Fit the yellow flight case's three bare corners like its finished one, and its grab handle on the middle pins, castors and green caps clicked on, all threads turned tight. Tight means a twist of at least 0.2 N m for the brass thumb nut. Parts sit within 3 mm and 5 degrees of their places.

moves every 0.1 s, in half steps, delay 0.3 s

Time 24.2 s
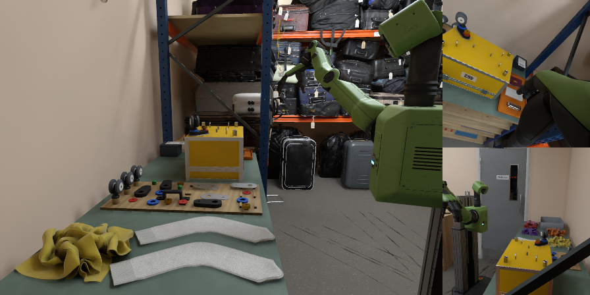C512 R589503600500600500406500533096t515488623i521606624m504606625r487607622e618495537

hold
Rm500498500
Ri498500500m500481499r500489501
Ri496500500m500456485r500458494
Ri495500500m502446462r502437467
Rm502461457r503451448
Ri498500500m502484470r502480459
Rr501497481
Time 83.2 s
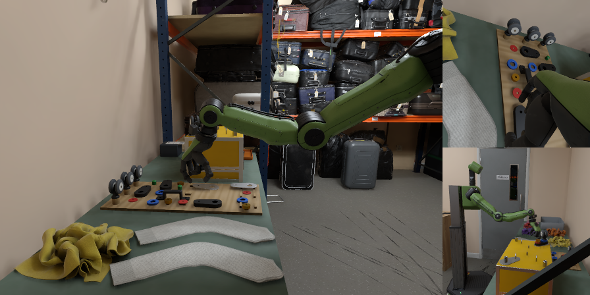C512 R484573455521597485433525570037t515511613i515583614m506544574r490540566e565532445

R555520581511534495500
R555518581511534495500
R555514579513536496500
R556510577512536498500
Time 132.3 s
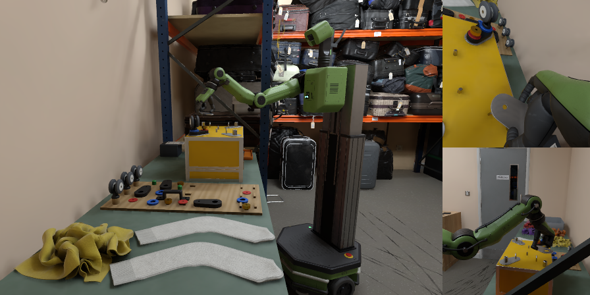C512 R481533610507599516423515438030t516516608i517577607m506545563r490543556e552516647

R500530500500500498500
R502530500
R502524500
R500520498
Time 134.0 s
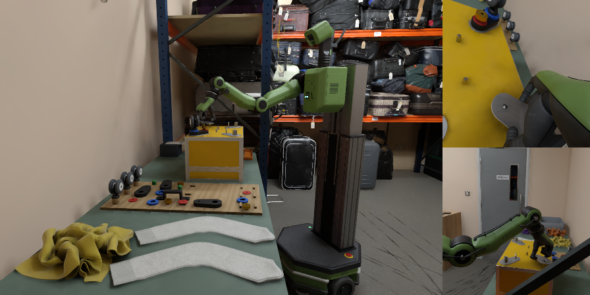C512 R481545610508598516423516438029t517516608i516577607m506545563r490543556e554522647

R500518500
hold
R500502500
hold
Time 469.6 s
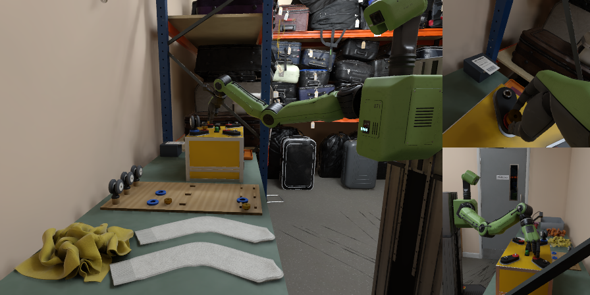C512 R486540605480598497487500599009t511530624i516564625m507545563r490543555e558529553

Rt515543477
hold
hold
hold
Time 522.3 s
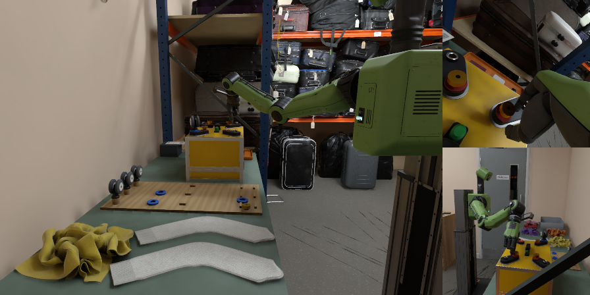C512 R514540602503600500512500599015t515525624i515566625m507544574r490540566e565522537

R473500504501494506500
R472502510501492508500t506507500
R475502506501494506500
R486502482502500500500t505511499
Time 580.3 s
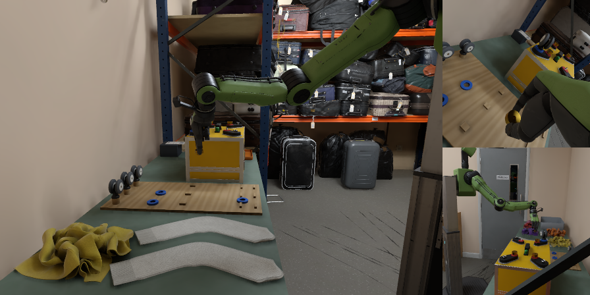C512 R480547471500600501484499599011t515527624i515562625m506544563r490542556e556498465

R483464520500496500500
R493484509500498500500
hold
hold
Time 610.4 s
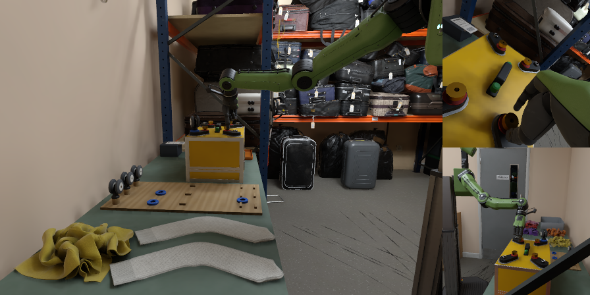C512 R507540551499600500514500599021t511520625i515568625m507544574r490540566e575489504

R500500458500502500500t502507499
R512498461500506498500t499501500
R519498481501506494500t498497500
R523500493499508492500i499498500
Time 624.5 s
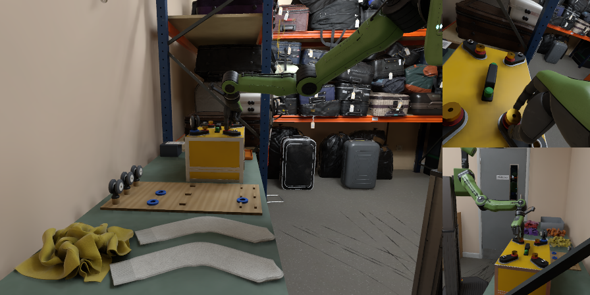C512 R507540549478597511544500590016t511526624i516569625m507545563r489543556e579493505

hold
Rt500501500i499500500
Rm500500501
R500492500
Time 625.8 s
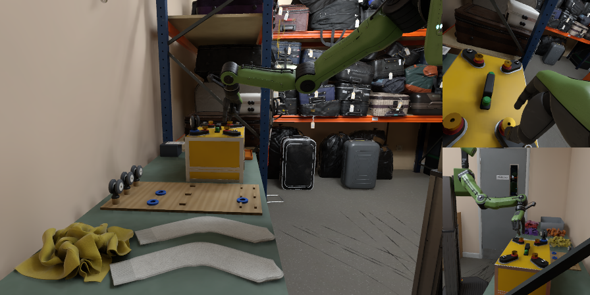C512 R507532549479597512545498589020t515522624i515572625m506543574r490540566e579491506

R500500500499498496500t500503500i500497500
R498502500495494493500t501510498i501490498m500501499r500500499
R496504501494490489500t501505499i501495499m500501500r500500501
R496504501492484485500t500497500i500502500m500500501r500500501
R498506502491476480500i499505501
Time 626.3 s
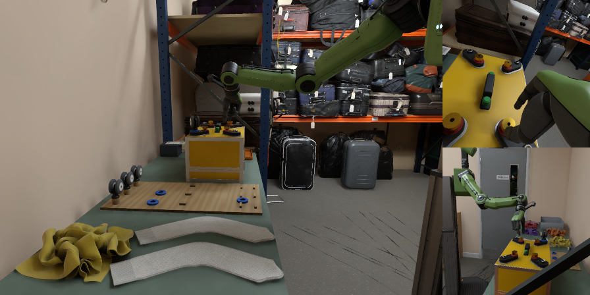C512 R507532549480597512544498590019t515523624i515571625m506543574r490540566e579491506

R498508500493472481500m500500501
R498508500494472483500
R496506501496470483500
R496508501498470486500
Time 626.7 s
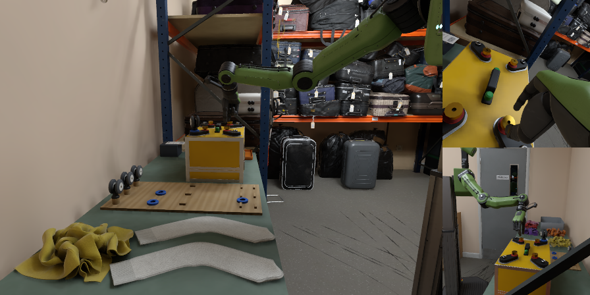C512 R507534549492600503530500595017t515524624i515570625m506543574r490540566e575489505

R498510500498470486500
R498510498500470486500
R498512500500474488500
R498516500501482492500
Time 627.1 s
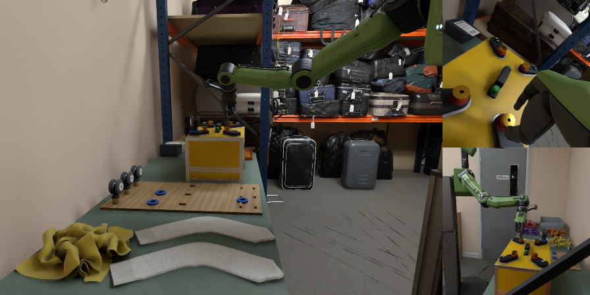C512 R506535549503600500511500599019t515523624i515570625m506543574r490540566e575488505

R498518500501488496500
R498514498500494498500
R500510498500498500500
hold
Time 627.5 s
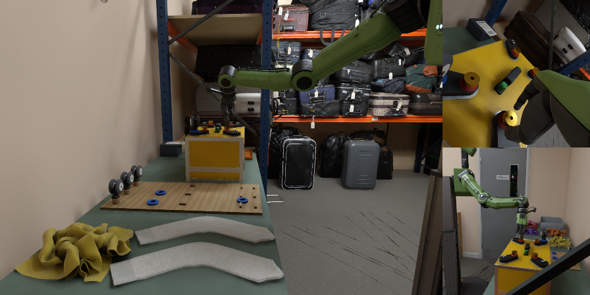C512 R506538549512599501492500600019t515523624i515570625m506543574r490540566e575489504

hold
hold
hold
hold
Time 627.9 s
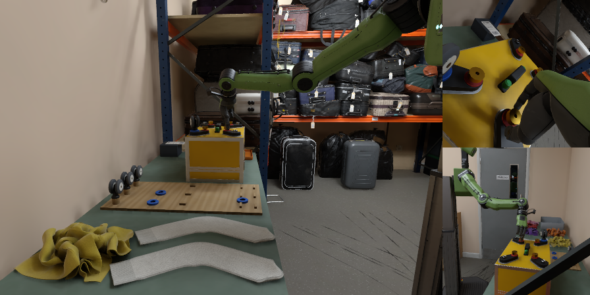C512 R506540549512599502489500599019t515523624i515570625m506543574r490540566e576490504

Rt500504500i500496500
hold
Rt500504500i500496500
Rt500503500i500495500
Rt500503500i500501500
Rt500503501i500501500
Rt500508498i501489497m500500499r500500499
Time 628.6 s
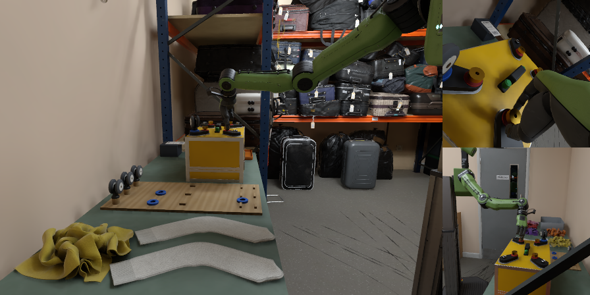C512 R506540549512599501489500599013t515527624i515567626m506543574r490540566e576490504

R500500500t503526490i505471489m500500497r500500497
Rt505541479i508457477
Rt506544476i504455473m500500497r500500497
Rt507543475i498460474m500500497r500500497
Rt511542475i505458474m500500497r500500497
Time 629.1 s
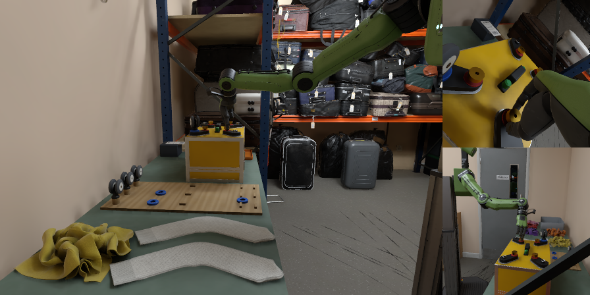C512 R507540549512599501489500599009t515530624i520565626m506544573r490540565e576490504

R510496501500502500500m500500497r500500497
R510498503500506502500t513541476m500500497r500501497
R510498503499514506500
R512496504499524510500m500500497r500501498
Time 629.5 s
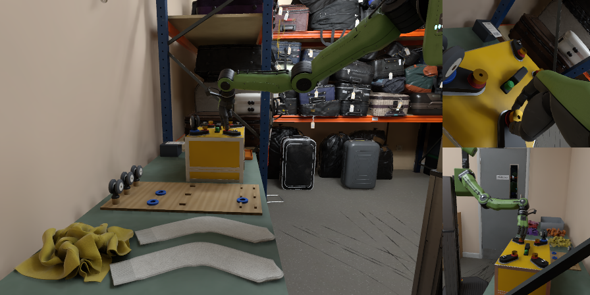C512 R505541548512599502488500599006t511532623i518563625m506544569r490540561e576490504

R512498504498530512500
R514498504500534514500
R514496502502534516500t513541476m500501498r500501499
R514498502504532515500
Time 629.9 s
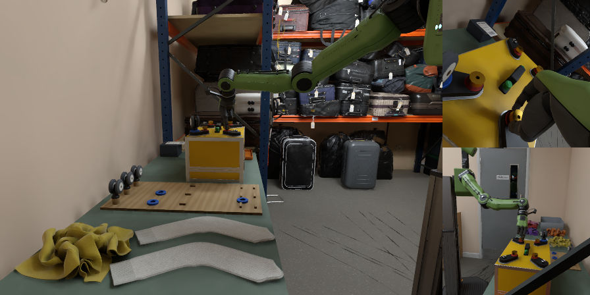C512 R505541549507600501497500600006t512532623i517564625m506544566r490541558e575490504

R516498500502526512500
R513496492501518508500t498522487i507464476r500501499
R508494489501510504500i508466478
R504496486t497522487
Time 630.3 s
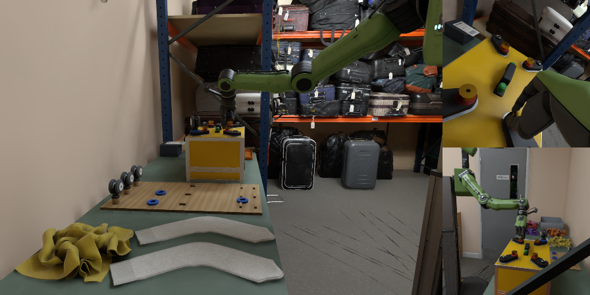C512 R505541550495600501520500598000t523551616i517555622m506545563r490542557e576490504

Rt497523485i508464476
Rt498524484i509462474
Rt497524484
hold
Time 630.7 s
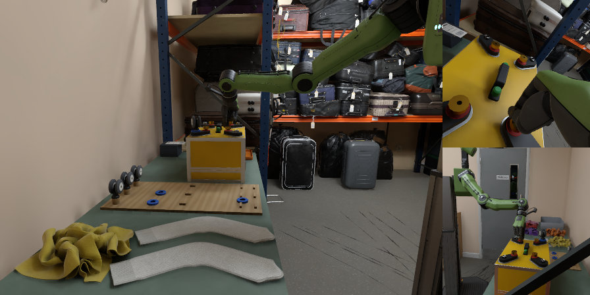C512 R506541550490599503528500596000t524552617i517554623m506545563r490543556e576490504

Rt496518489i507466480m500501498r500501498
R503496494500500500500t495511493i505473486m500501497
Rt494504497i503479491r500501498
R503496492t493499500i501487496m500501498r499501498
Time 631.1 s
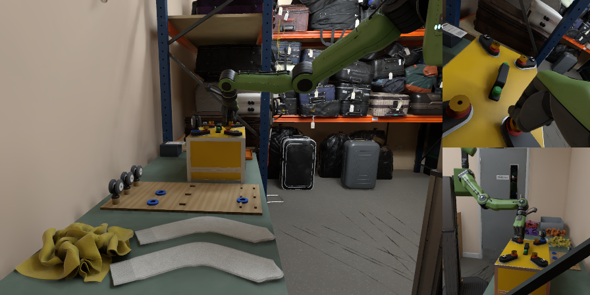C512 R506541550490599503528500596000t525553617i517554623m506545563r490543555e576491504

Rt493492503i499496500m500501498
Rt493487503i498501501m500500501r500501500
Rt494487504i499503501r500500501
Rt494482505i499509501m500498506r500498504
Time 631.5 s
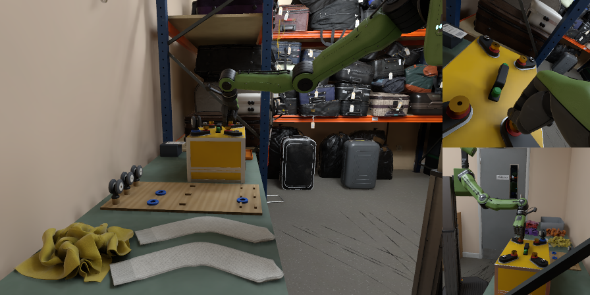C512 R506540551490599503528500596000t523548619i516553625m506546559r489544553e576490504

Rt493477505i499515501m500499509r500498506
Rt493475505i499515500m500498509r500497510
Rt490474505
Rt490480503m500500502r500499505
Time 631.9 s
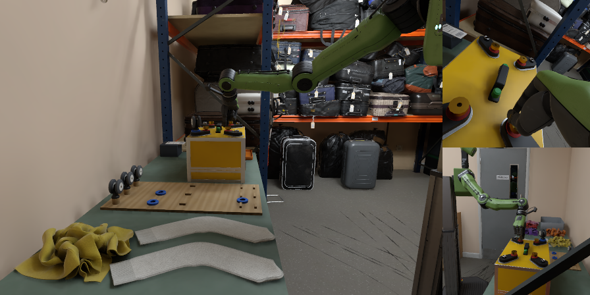C512 R506540551490599503528500596000t523543619i515562626m506544565r490542557e576490504

Rt496494501m500500502r500500503
Rt501502500m500500502
R502500502t502505500i500499500m500500502
Rt502504500m500500502
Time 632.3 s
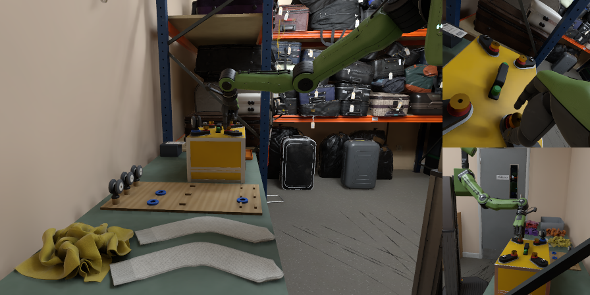C512 R506540549490599503528500596026t513517624i515572626m506544570r490540565e576490504

Rm500500502
hold
R498500498
hold
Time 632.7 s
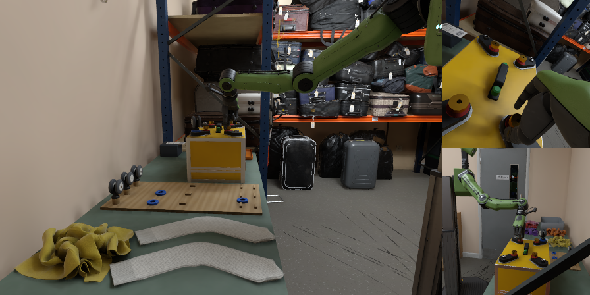C512 R506540550491600503528500596021t515521624i515572626m506543573r490540566e576490504

hold
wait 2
R500486500
R500470500
R500460500502500500500
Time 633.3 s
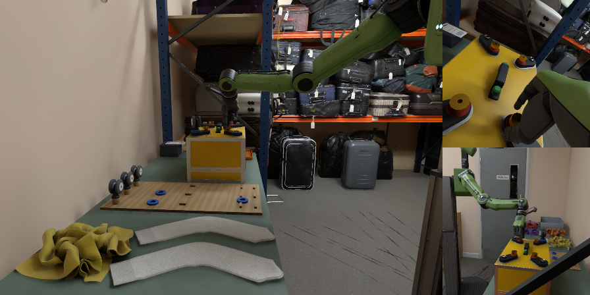C512 R506540549490599503528500596020t515522624i515572626m506543574r490540566e576490504

R500460500502500498500
R502474500
hold
hold
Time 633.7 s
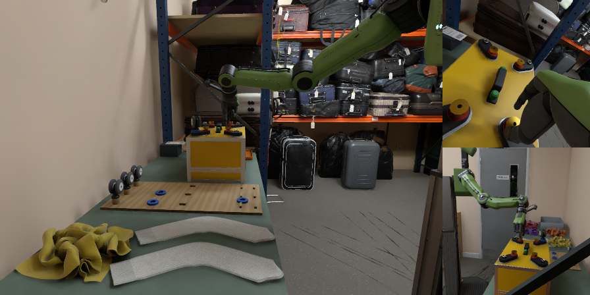C512 R506535549491599504528499596020t515522624i515572626m506543574r490540566e576489505

hold
hold
hold
hold
hold
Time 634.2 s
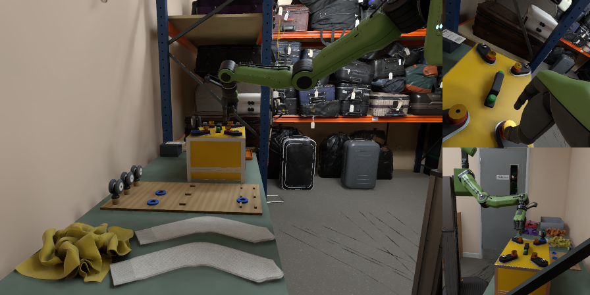C512 R506532550491600504528499596020t515522624i515572626m506543574r490540566e576488506

hold
R502500498499498496500t500501500i500499500
R505502495497496492500
R505504493496488487500t500501500
R505506493494478483500
R501506496495472481500
R498506498497468481500
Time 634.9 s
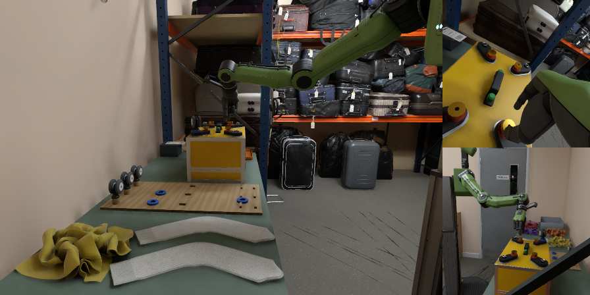C512 R507532549494600503527499596020t515522624i515571626m506543574r490540566e576488505

R498508500498466484500
R498508500500466484500
R498506500502466484500
R496506497502464486500
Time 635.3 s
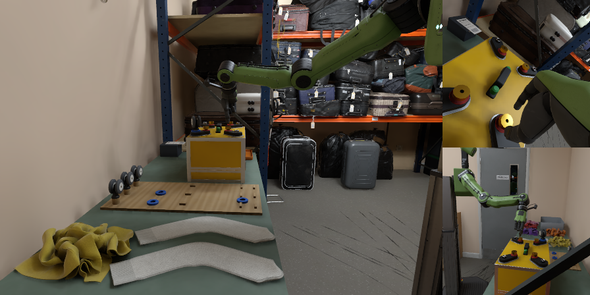C512 R508533548508600499507500600019t515523624i515571626m506543574r490540566e575488505

R496508497504464486500
R496508497504466486500
R498508498504468486500
R498510498506470487500
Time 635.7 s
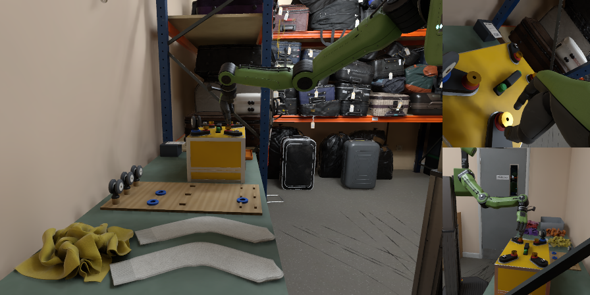C512 R508535548519598504481500598019t515523624i515571626m506543574r490540566e576489505

R499516496503476490500
R498518498503484494500
R500516498502492498500
R500510500
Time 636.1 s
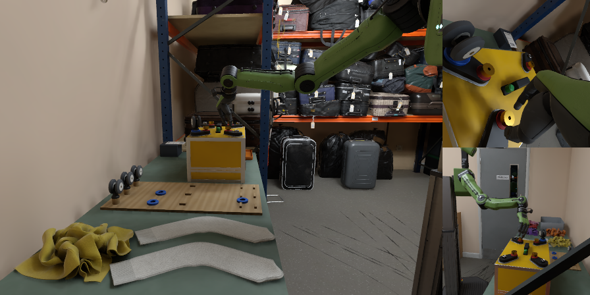C512 R507537548528595514455500589019t515523624i515571626m506543574r490540566e579492506

R500506500500500500500
hold
hold
hold
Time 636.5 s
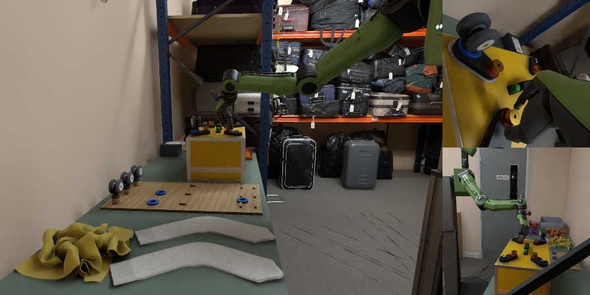C512 R507540548529594517450500587019t515523624i515571626m506543574r490540566e580493506

hold
Rt500505500i500493500
hold
Rt500505500i500493499
Rt500504500i500497499
R500498500497506504500t500501500i501496499
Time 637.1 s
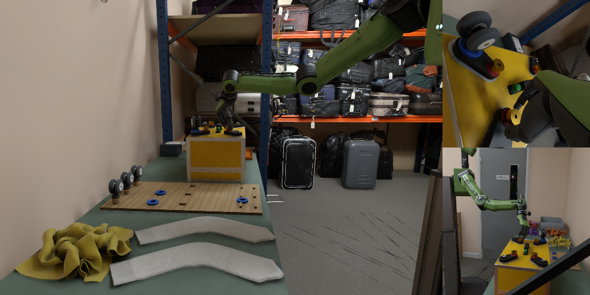C512 R507540548529594517450500587013t515526624i515567626m506543574r490540566e580493505

R500498500497516508500t501516495i503481494m500500499r500500498
R500498500495524509500t503532487i506466485m500500497r500500497
R502498500494528511500t506542478i509458476
R502498500496530514500t506541479m500500497r500500497
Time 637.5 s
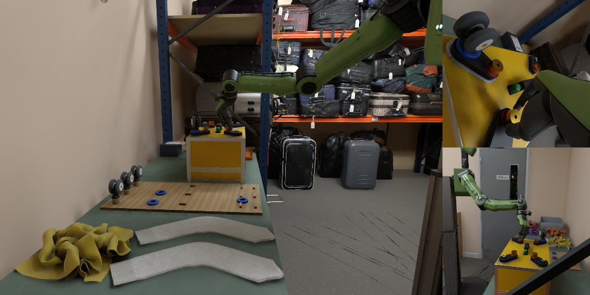C512 R507540548528595515453500588012t515527625i515565626m506543574r490540566e579493505

R504498501496530514500t508542479m500500497r500500497
R504496501496530514500m500500497
R506498501498530514500t511541479m500500497r500501497
R506498499498526512500t513542478i508459477m500500497
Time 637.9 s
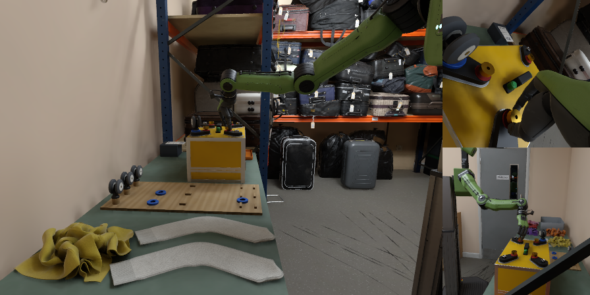C512 R507541548521598506473500596009t511530624i516563625m507543570r490540563e577492505

R506496499499520508500
R504498499499512504500t516542478m500500497r500501497
R504498499498504500500
R502498498499490494500
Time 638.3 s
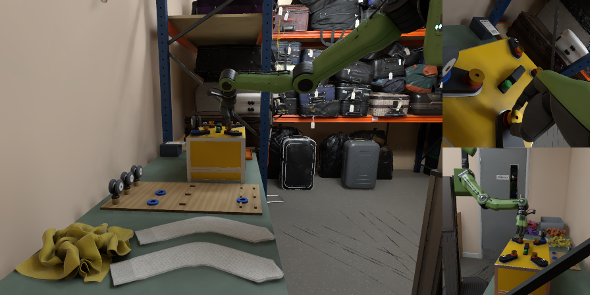C512 R507541548512599501492500600008t508530623i517563625m507543566r490541559e576491504

R501498496502476488500t517542478m500501499r500501499
R501498496502468484500
R500498498502470484500t516542478m500501499
R500498498501482490500
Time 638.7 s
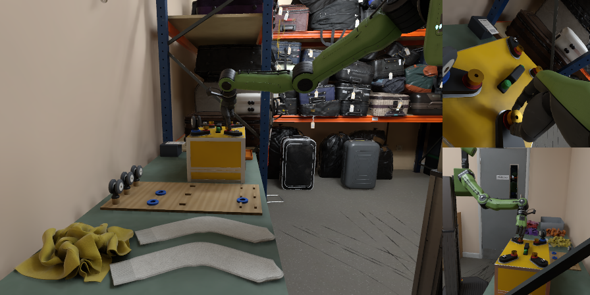C512 R507541548514599502489500599008t509530624i517563625m507544564r490542556e576490504

Ri508460478
R500498498500500500500
hold
Rt510534485i506468486
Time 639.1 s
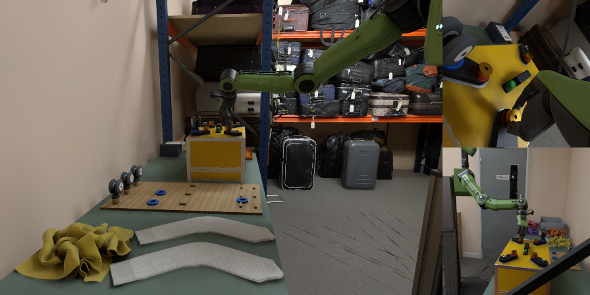C512 R507540548521597506472500596010t514529624i516563625m507545563r490543556e577491505

Rt504512497i502488497
Rt500499500i500501500
Rt500498500i500502500
Rt501497500i500502500
Rt501496500i500503500
Rt501493500i500507500m500499505r500498504
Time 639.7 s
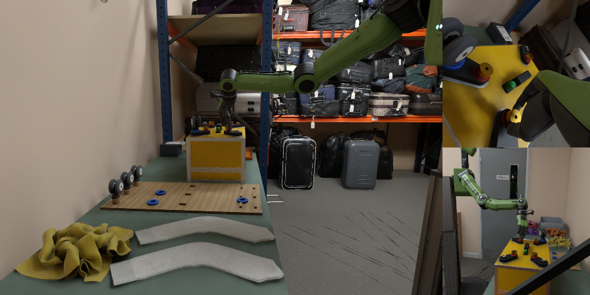C512 R507540548521598506472500596013t513527624i516566626m507545563r489543556e577491505

Rt501496500i500506499m500498507r500497506
R500500500i499502500m500498507r501498507
Rt501501500m500500506r500499505
Rr500500504
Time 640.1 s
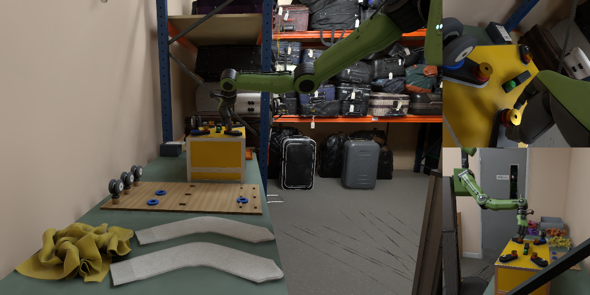C512 R507540548521598506472500596020t514522624i515571626m507544566r490541558e577491505

Ri500499500
Rm499501502
hold
hold
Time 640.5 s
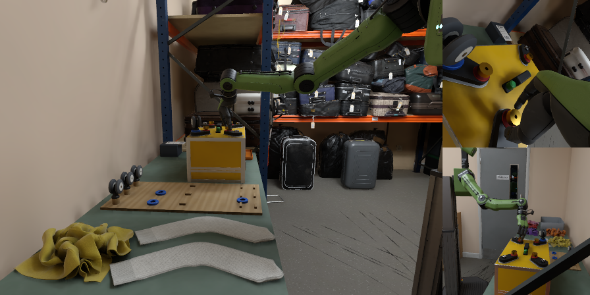C512 R507540548521598506472500596020t515522624i515572626m507543573r490540566e577491505

R500486500
R500470500
R500460500502500498500
R500460498
R500474498
hold
